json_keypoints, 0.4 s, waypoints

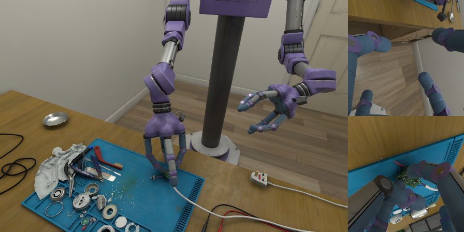R 856 -130 773, 43 22 -88, 79 37 48, 65, tips 0 26 144, 17 -2 179, 0 110 179, -18 1 179. L 634 113 866, 35 -81 -48, 41 -33 85, 155, tips 0 65 179, 44 0 179, 0 -110 179, -45 0 179. Camera 1282 -14 1297, -79 -19 -59, -24 97 2
{"right": {"points": [804.4, -157.3, 877.9, 822.2, -146.2, 752.3, 889.6, -114.7, 793.4], "thumb": [0.0, 25.5, 143.8], "index": [17.0, -1.8, 179.1], "middle": [0.0, 110.1, 179.0], "ring": [-18.2, 1.1, 179.3]}, "left": {"points": [591.8, 209.8, 923.0, 669.1, 84.2, 940.0, 598.0, 142.0, 791.1], "thumb": [0.0, 64.6, 179.0], "index": [44.4, -0.1, 179.1], "middle": [0.0, -109.8, 178.8], "ring": [-45.0, -0.1, 179.4]}}

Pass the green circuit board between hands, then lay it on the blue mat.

{"right": {"points": [805.3, -156.3, 876.2, 821.1, -145.4, 750.4, 889.3, -114.8, 790.2], "thumb": [0.0, 25.7, 143.6], "index": [1.8, -0.3, 170.2], "middle": [0.0, 109.7, 179.2], "ring": [-2.6, -0.2, 170.6]}, "left": {"points": [591.8, 209.8, 923.0, 669.1, 84.1, 940.0, 598.0, 142.1, 790.9], "thumb": [0.0, 65.2, 178.8], "index": [44.5, -0.1, 179.0], "ring": [-45.1, -0.1, 179.3]}}
